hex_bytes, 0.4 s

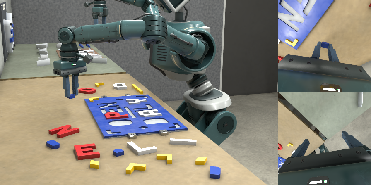R -212 192 2153, 0 100 0, 25 0 97, 110. L -247 350 1372, 0 100 0, -71 0 -71, 24. Base. Camera 422, 0 25 97, 100 0 0

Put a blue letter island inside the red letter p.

800800800800800800000BEB70780F7F67FE1D3D5E800800800
